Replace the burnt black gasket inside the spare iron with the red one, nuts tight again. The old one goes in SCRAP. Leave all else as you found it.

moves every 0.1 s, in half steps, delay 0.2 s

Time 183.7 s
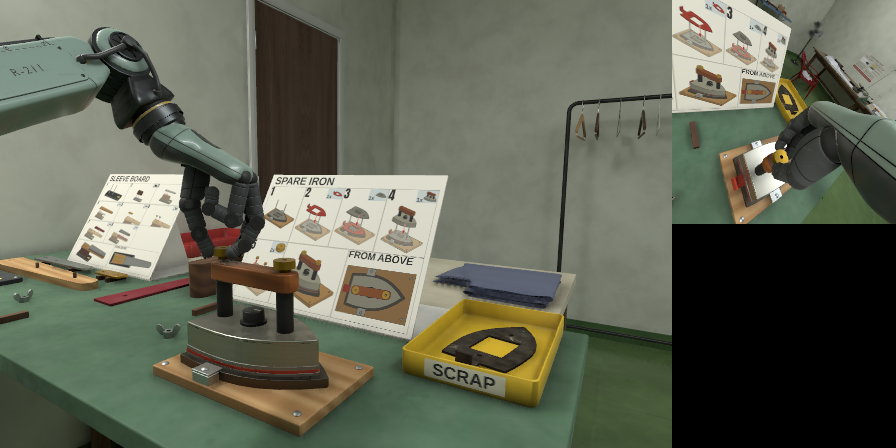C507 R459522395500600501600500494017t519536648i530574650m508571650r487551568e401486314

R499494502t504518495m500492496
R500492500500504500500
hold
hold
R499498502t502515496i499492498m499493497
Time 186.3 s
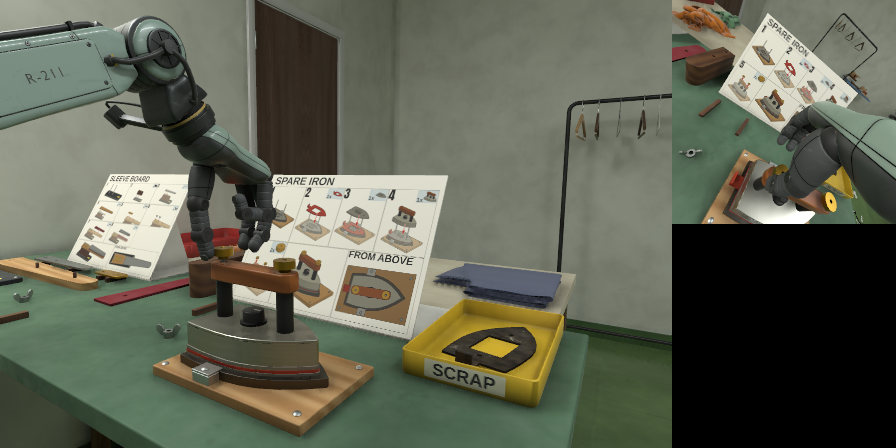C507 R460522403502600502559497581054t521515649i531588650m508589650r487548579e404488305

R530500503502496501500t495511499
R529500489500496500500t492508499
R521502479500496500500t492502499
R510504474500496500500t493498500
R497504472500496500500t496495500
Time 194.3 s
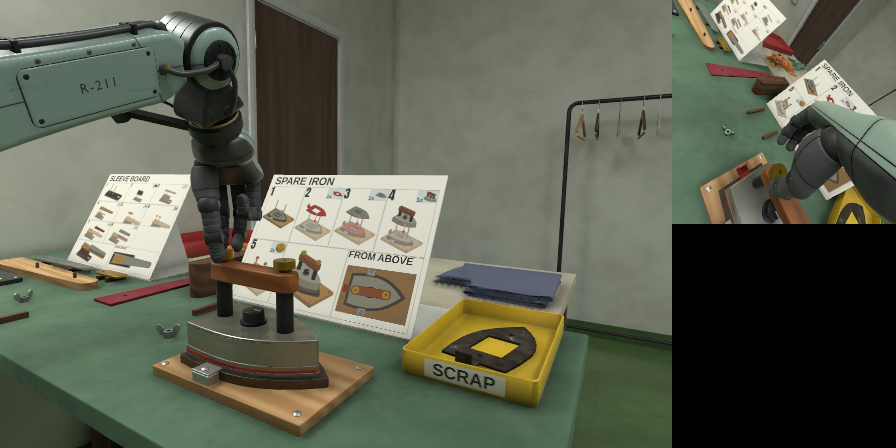C507 R456522402500600502502498600057t518512649i531588650m508589650r487548579e409487306

R516498523502496501500t500513499
R525498513500496500500t495512499
R533500510500496500500t492507499
R541500521500496500500t490503499
R538502508500496500500t492499499
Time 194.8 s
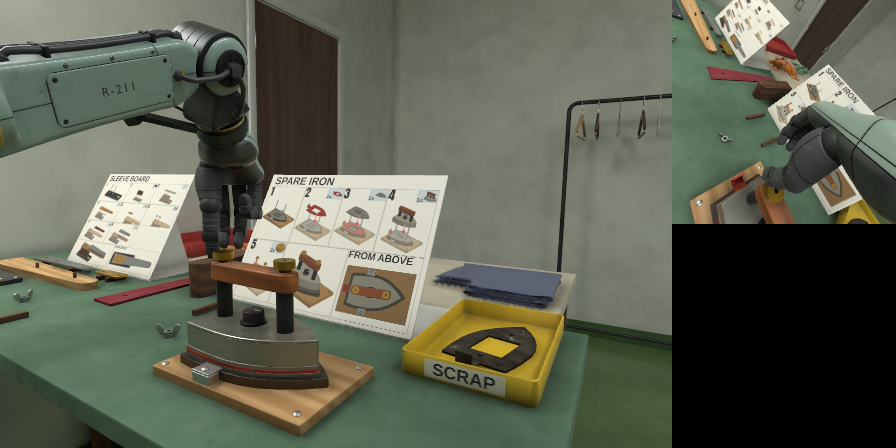C507 R458522408500600503498497600041t528528649i531588650m508589650r487548579e413484311

R532500477500496500500t497496500
R518498451500496500500t499495501
R498498442500496500500t501496501
R478502448498496499500
R464506464496496500500
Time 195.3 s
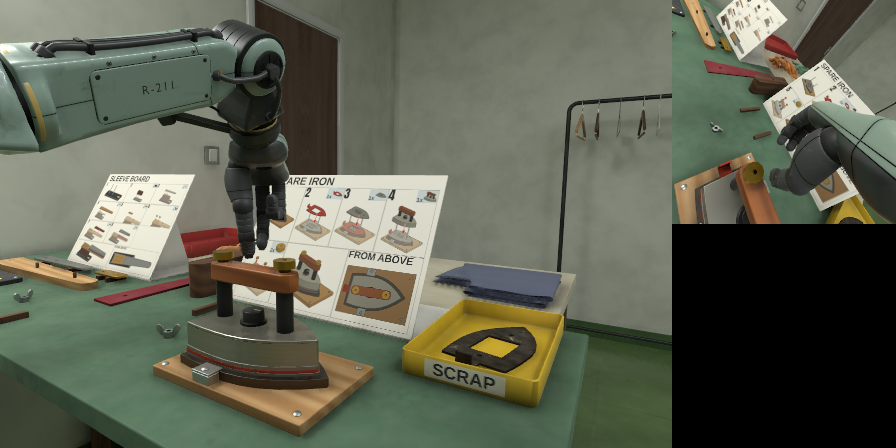C507 R467522403500600502494498600044t519525648i531588650m508589650r487548579e416484309

R464506482496496500500
R479504493
R493502497
R496500498
hold
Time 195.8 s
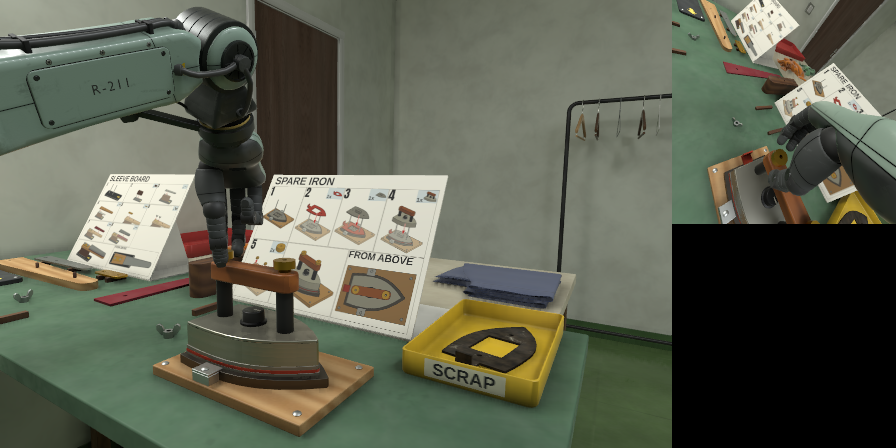C507 R459523396501600501492499600045t519524649i531588650m508589650r487548579e411487304

R500500500
hold
hold
R500498500498466499500t500504500i500496500m500496500
R500498500498432499500t500505500i500495500m500495500
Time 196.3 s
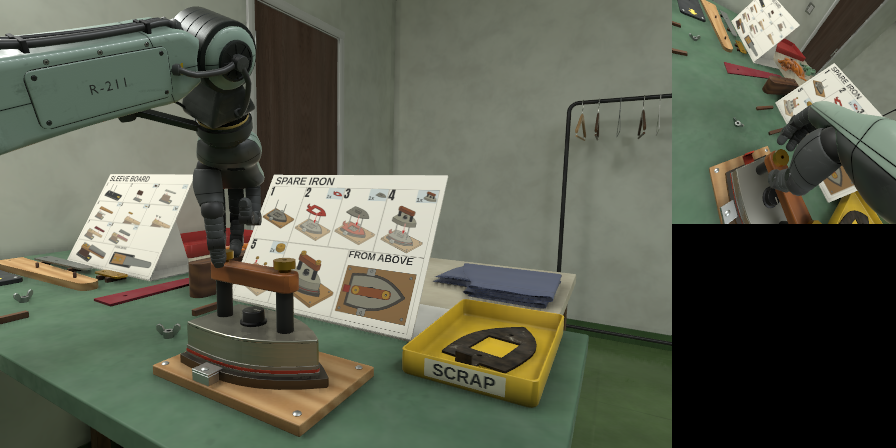C507 R459523396500600500491500600045t519524649i531588650m508589650r487548579e411487304

R504498502499422502500t500505500i500495500m500495500
R504502502499418502500t500504500i500495500m500495500
R502500501499422502500t500504500i500495500m500495500
R500500500499452502500t499504500i500495500m500495500
Rt499504500i500495500m500495500
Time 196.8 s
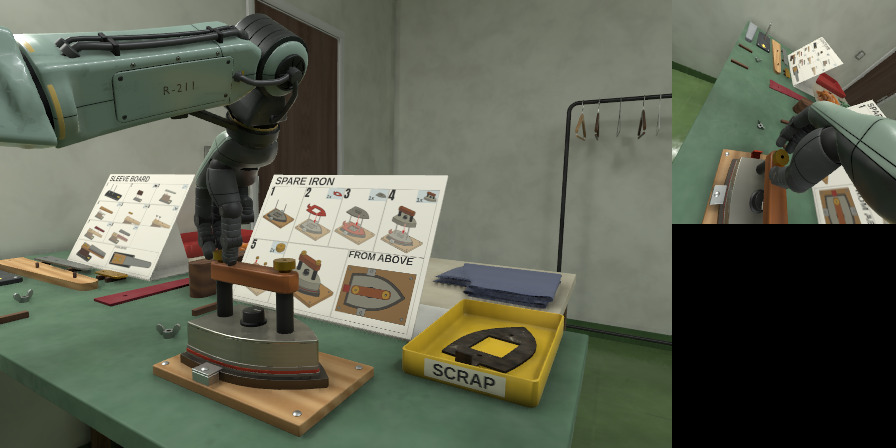C507 R459523396501600500433501575032t520531649i531581650m508582650r487548579e425478317

R499500502500496500500t499504500i500495500m500495500
Rt500505500i500495500m500495500
R500502500t500501500i500499500m500495500
Ri500498500m500499500
Rt501513496i499493497m500495497r500501499
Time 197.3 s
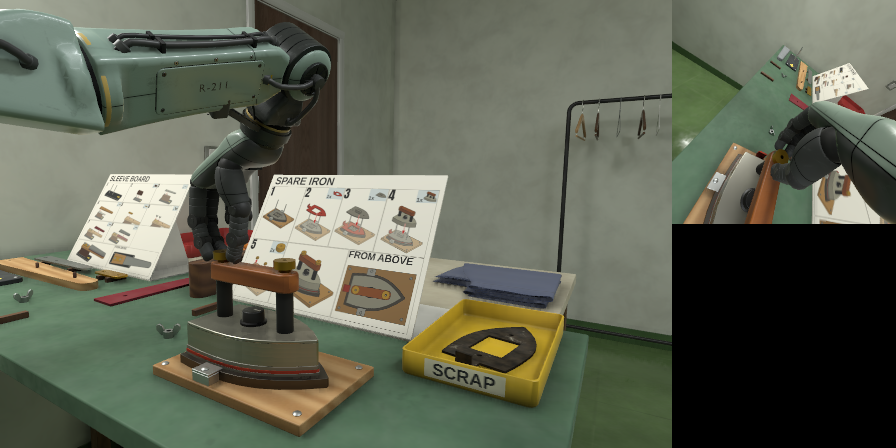C507 R459523396500600500423501564021t520535649i531575651m508574650r487548579e427476319

Rt502525492i498486496m500490495r500500497
Rt503533488i497483494m499485493r500500496
hold
Ri497483494m499485493r500500497
R500500500502506501500t504531488r500500497
R500500500500538500500r500500497
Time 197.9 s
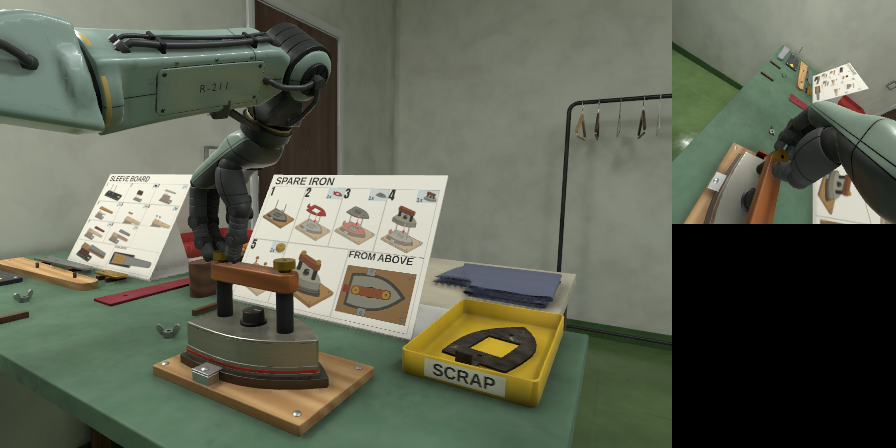C507 R459523395500600500423501564017t519538648i531574650m507573649r487548575e427476319

R500502500500570500500r500501497
R500502500501582498500t506531488r500501497
R500500500501584498500t510531488r500501497
R502500501503580499500
R502500501503574499500t515531488m499482492r500501498
